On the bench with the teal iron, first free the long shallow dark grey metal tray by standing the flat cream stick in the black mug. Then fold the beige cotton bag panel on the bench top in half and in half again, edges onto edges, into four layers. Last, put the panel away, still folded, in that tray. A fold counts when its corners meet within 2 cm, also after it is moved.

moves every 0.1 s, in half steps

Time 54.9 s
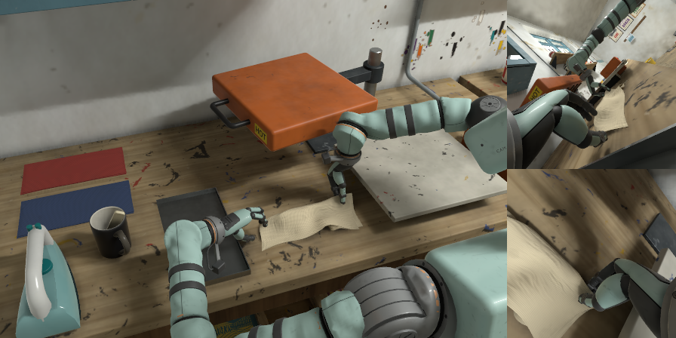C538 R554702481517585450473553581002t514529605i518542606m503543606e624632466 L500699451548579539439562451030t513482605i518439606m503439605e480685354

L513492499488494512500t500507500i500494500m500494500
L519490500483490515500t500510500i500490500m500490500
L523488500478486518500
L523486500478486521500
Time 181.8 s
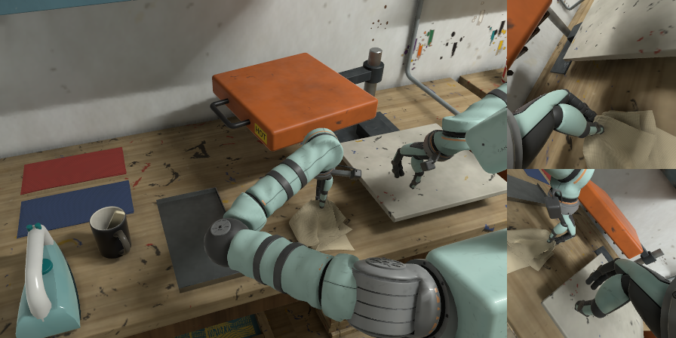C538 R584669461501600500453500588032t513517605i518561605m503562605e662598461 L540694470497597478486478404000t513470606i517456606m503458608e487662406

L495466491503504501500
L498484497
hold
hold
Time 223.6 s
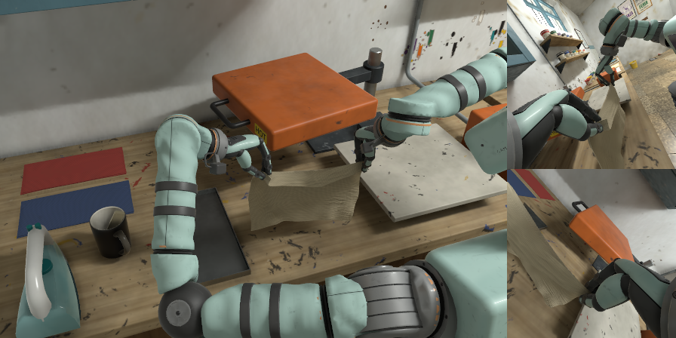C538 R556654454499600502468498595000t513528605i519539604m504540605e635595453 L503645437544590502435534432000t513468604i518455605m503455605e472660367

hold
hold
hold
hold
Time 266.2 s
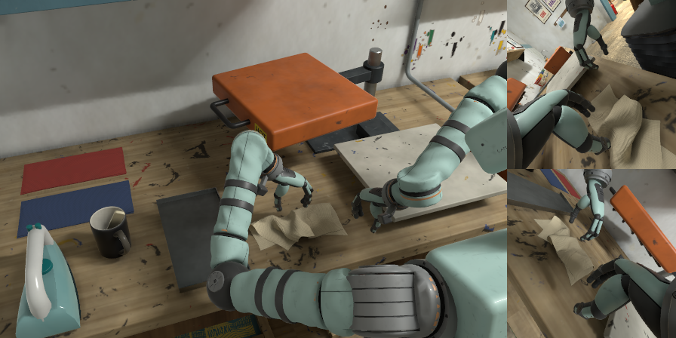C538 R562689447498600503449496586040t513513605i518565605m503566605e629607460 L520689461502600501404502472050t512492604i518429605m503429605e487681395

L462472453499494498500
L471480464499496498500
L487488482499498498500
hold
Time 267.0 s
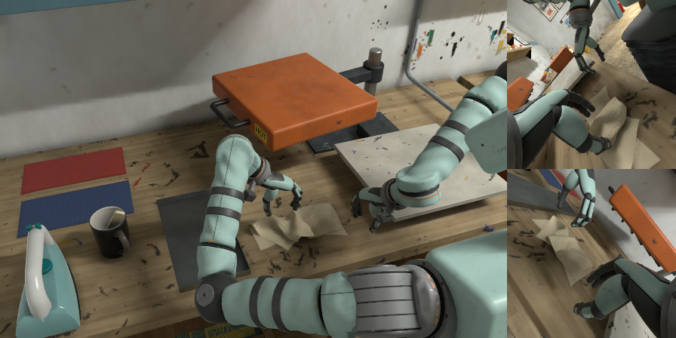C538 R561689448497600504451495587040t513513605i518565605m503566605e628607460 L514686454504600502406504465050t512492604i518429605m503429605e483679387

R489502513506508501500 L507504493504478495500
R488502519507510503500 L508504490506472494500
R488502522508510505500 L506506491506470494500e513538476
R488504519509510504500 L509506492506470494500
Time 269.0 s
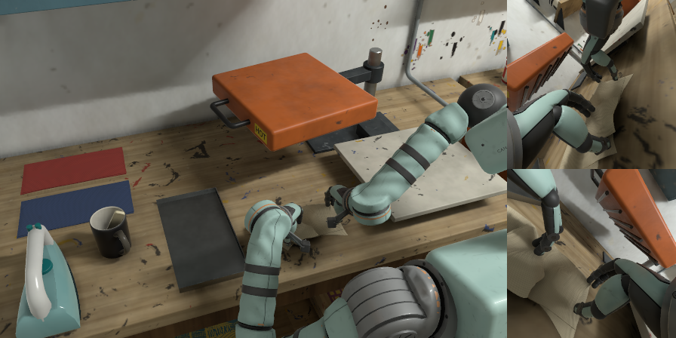C538 R547700467493597525477474594040t513513605i518565605m503566605e612619455 L521700450509597524464525410050t512492604i518429605m503429605e501709364

hold
L502498499
hold
hold
R503496498
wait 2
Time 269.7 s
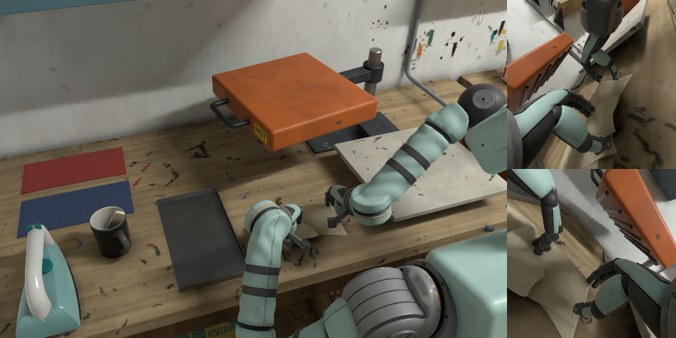C538 R547700467493597525477474594040t513513605i518565605m503566605e612619455 L521700450509597524464525410050t512492604i518429605m503429605e501709364

R503498498 L501498497504500500500
R503500498 L501500497508500498500
R502502499 L502500496508500498500
R502502499 L502500496506500499500
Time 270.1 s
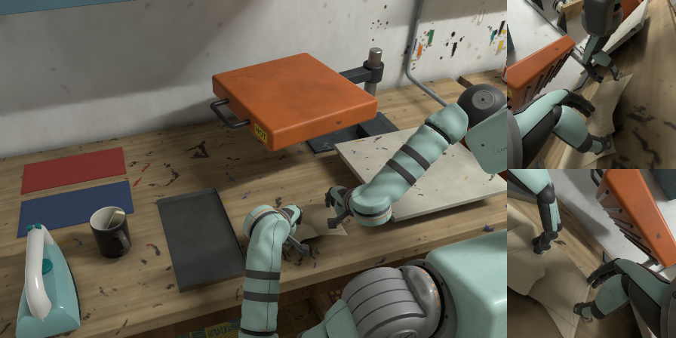C538 R547701467493597525477474594040t513513605i518565605m503566605e611620455 L521700450511595528464530412050t512492604i518429605m503429605e503711362

R502502499 L501500497508500498500
R502502499 L502502496507500496500
R503504498 L503504498505500497500
R503506498 L502504499
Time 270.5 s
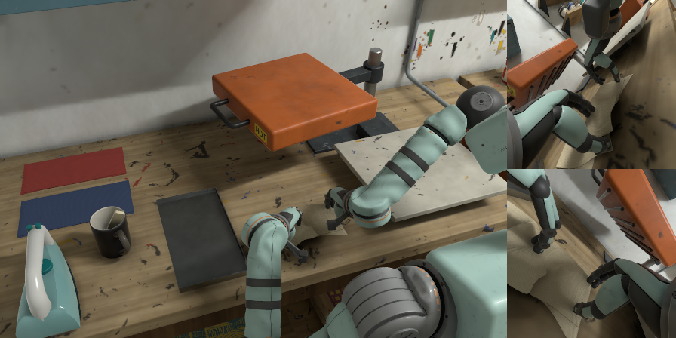C538 R547702467493597525477474594040t513513605i518565605m503566605e611620455 L521701450513594532465535413050t512492604i518429605m503429605e507713360

L496502498503504501500
R502500499 L491500496500508500500
L487500498500510500500
Rt499498500 L487500498500510500500
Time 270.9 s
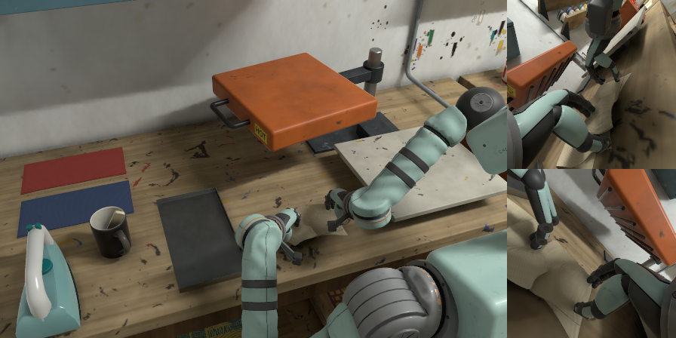C538 R547702466493597525477474594039t513514605i518565605m503566605e611621455 L519702449515593532462535415049t513490604i518429605m503429605e505712359

L486500497500510500500t499503501
L486498497500510500500e493496504
L486498497500510500500t499505501
Rt500497500 L489500497500510500500t499505500
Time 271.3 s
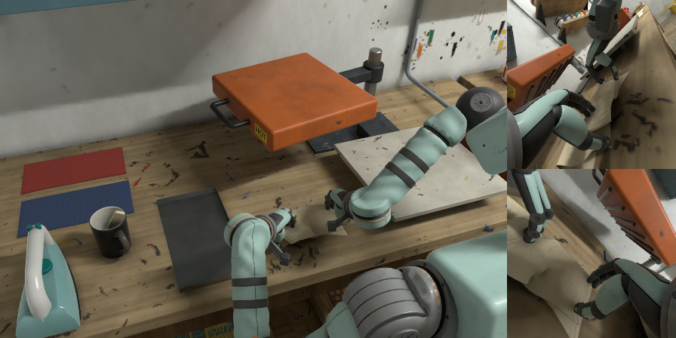C538 R547702467493597525477475594039t513514604i518565605m503566605e611621455 L516701449518593531454536418047t514489605i518429605m503429605e503711359

L489500497501510502500t499506500
L489500497501508502500t498506500
L491500496500508500500t498506500
L491500496500510500500t498507499
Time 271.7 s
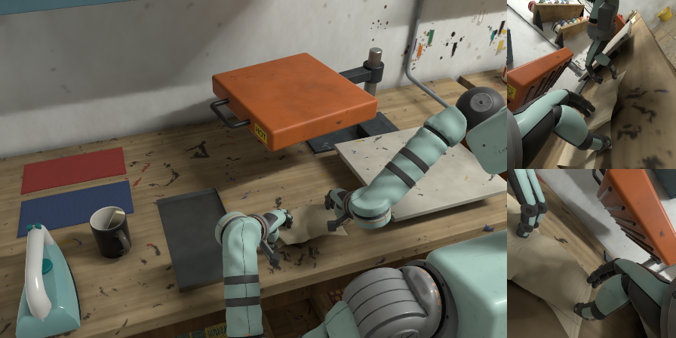C538 R547702467493597525477474594039t513514604i518565605m503566605e611621455 L513701448519593530449536422048t513490605i518429605m503429605e501709359

Rt499497500 L492500498500510500500
L493500497500508500500t498506499
L493500497500508500500
L493500497500508500500t498505500
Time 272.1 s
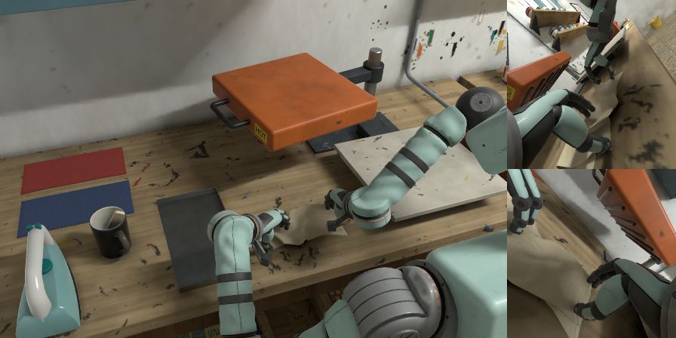C538 R547702467493597525477474594040t513513604i518565605m503566605e611621455 L511701448522593528444536425051t513492604i518429605m503429605e498707359

L493500497501508502500
Rt500497501 L493500497500508500500
L493500497500510500500
Rt499496501 L493500497500508500500
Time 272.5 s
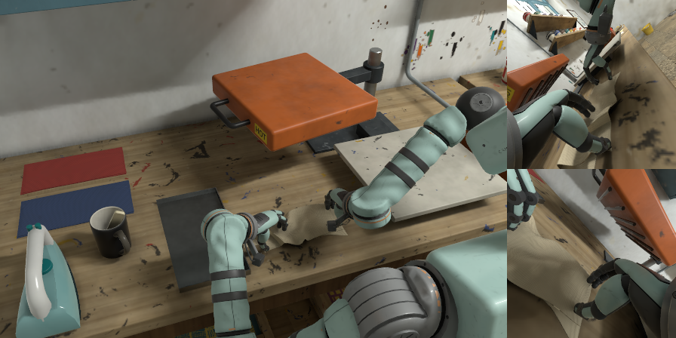C538 R547702467493597525477474594040t513514604i518565605m503566605e611621455 L510701447523593527440536428051t512492604i518429605m503429605e496705360

L496500498
L499502498500502500500
Lt499504500
Lt499504500
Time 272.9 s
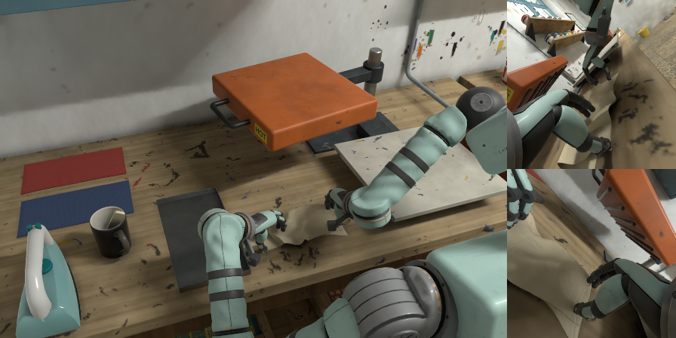C538 R547702467493597525477474594040t513514605i518565605m503566605e611621455 L509701447524593526438536430051t512492604i518429605m503429605e496705360

Rt499496500
hold
R504500500t499495499
R513500502 L501500502500502500500
R522500505 L500500504500504500500t499504500
R528500507 L500500507500506500500
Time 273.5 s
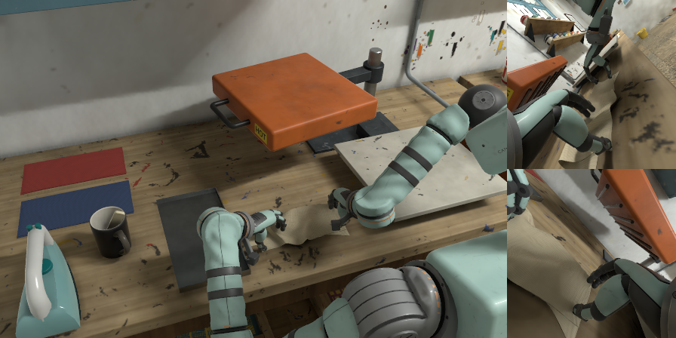C538 R550702467493597525477474594042t514511604i518565605m503566605e612620456 L509701448524594526436535431051t513493605i518429605m503429605e495704361

R528500507e508488502 L500500507500506500500
R523500507t498499500e506486499 L499500510501508502500
R519500505e503488498 L499500510503508501500
R517500504e502494499 L499500510502508499500t498502500
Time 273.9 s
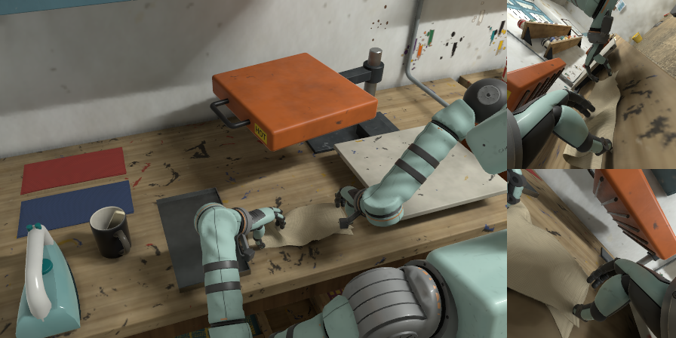C538 R554702468493597525477474594042t514511604i518565605m503566605e614617456 L508701449525593525433536435052t513494605i518429605m503429605e494703364

R515500502t498500501 L498502508500508500500
Rt497500501 L500502507
Lt498501500
Rt497500500
hold
Rt497500500
Lt499501499
Rt497500500
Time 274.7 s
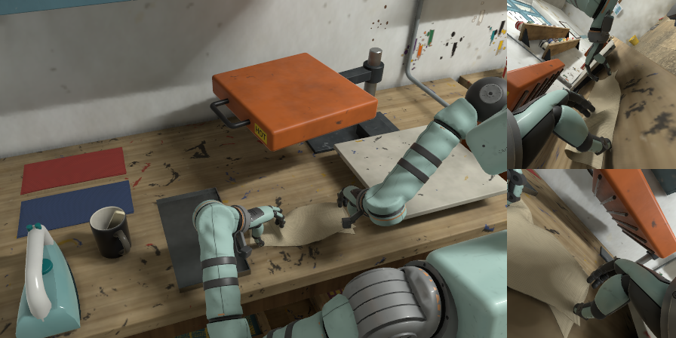C538 R555702469493597525477475594040t513513605i518565605m503566605e615616456 L508701451526594524431535437051t513493605i518429605m503429605e493702366

Lt499501500
Lt499501500
R504502500
R503504498
R501504494 L497500499t499501500
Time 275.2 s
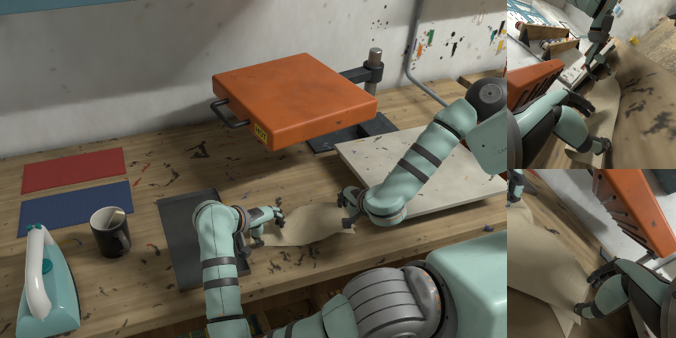C538 R555702468493597525477474594039t512514605i518565605m503566605e615616456 L508701451526594524431535437050t512492604i518429605m503429605e493702366

R500504488 L494500501500498500500
R499502487t498497500 L492500502
R498502485t499495500 L491498501500498500500
R498500485t500493500 L491498501500498500500t499502501
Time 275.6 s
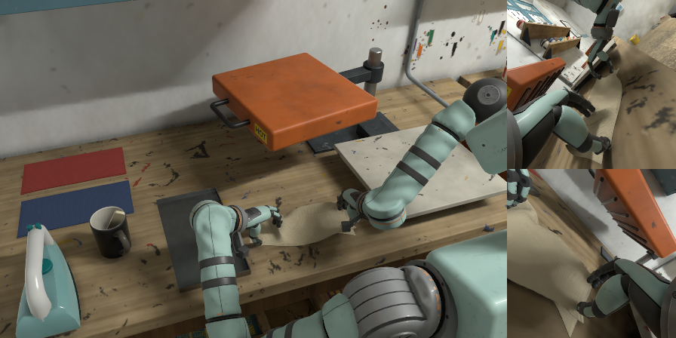C538 R555703466493597525477474594035t510518604i518565605m503566605e613616455 L506701451526594524432535436049t513491604i518429605m503429605e493702366

R498500485t502492501 L493498500500498500500
R497500483t502492501 L493498500500498500500t499503501
R498500485t503492501 L493500500500498500500
R499502491t503492501 L496500500t499504500
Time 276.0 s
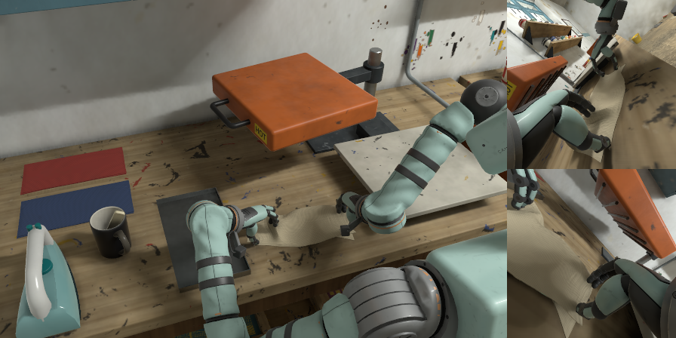C538 R554703463493597525477474594038t510515604i518565605m503566605e612616453 L504701451526593524433536435048t513490605i518429605m503429605e493701366

Rt503492501
Rt504491500 Lt499505499
Lt499505499
Rt504491500 Lt499505499
hold
R502500499 L501498497t500499500i500503500m500503500
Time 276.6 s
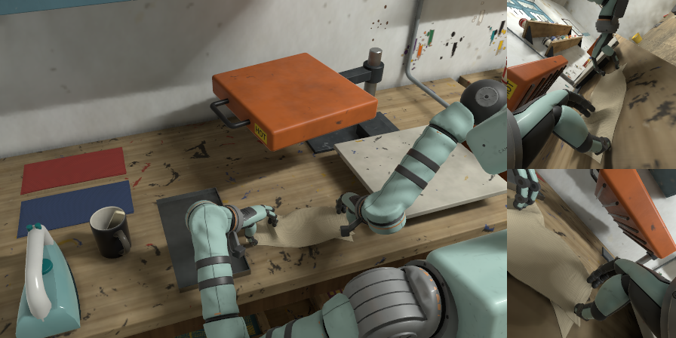C538 R554702463493597525477475594040t513513604i518565605m503565605e612616453 L504701451526593524433536435050t512492604i518429605m503429605e493701366

R502490499 L501486497500498500500t500492500i500509500m500509500e501500506
R501478497 L502476499500496500500t500488500i500512500m500512500
R503480498501502502500t501498501 L502476499499490503500t500497500i500501500m500501500
R507488496t498504500 L502482499496482505500t501492499i500504499m500502499
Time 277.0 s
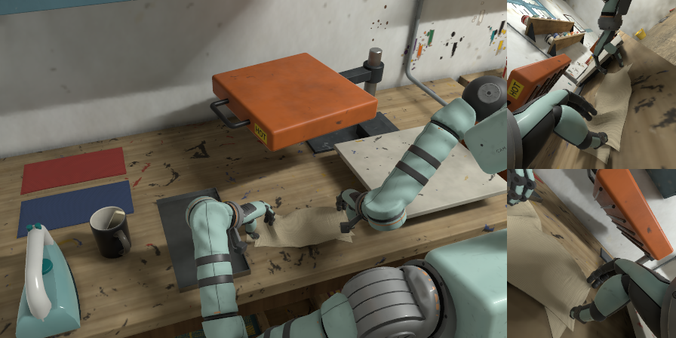C538 R553700463493597525478474594047t515506605i518565605m503565605e612614453 L503698451523594525436534431034t512484604i518437605m503437606e492701366

R507490496500504500500t498506500 L502486499493474504500t500498500i500504500m500504500
R506492499t498506500 L502488499493470504500t500497500i500504500
R506494499500504500500 L500488500491468505500t500501500i500499500m501500500
R506494499 L500490500491468505500t501493499i500503499m500501499
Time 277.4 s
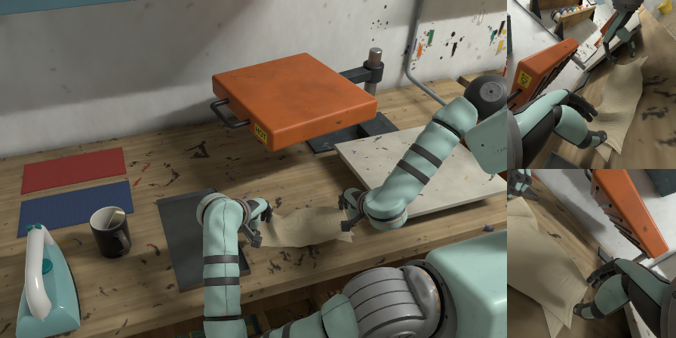C538 R554699462494597525481474595040t513513605i518565605m503565605e613613453 L502696452514596523453527416028t513481604i518440605m503441605e491700363

R505494497500504500500 L499490498491468505500t500499500i500502500m500501500e496496498
R507494496 L499488498491468505500t500499500i500501500e496496500
R505494497500502500500 L500492500493468504500t500494499i500504499m500504499
R506496499 L497498499492468502500t500500501i499500500m500501500
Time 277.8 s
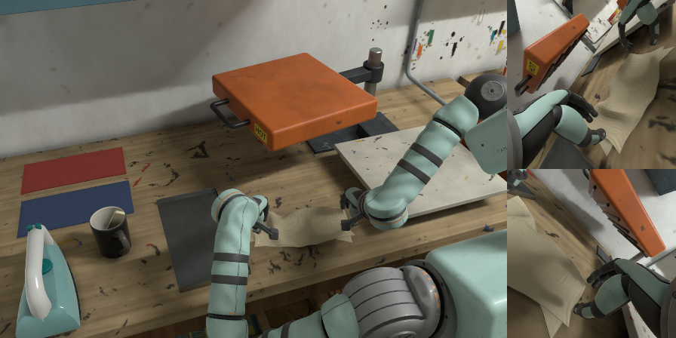C538 R555698462495597525482475595040t513513605i518565605m503565605e613612452 L501695452505598520475520405020t513476604i518444604m503444605e489698362

R506498499500502500500 L496502498491468501500t500494499i500504499m500502499
L497504499491468501500t500503501i500498501m500498501
R503500498500502500500 L496504498493468500500
R505500497 L496504498493468500500e500500507
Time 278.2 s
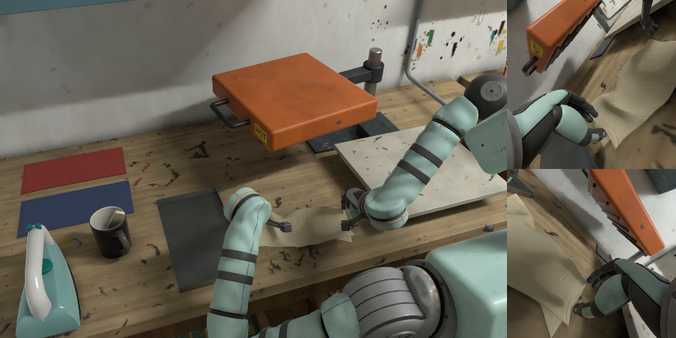C538 R556698462495597525484475595040t513513605i518565605m503565605e612612452 L500696451502599515497515401021t513477604i518443605m503443605e488696362

R506500499501502502500 L496506498493468500500
L497506499491468501500
R505498497500502500500 L497504499491468501500
R505498497 L496502498494470501500
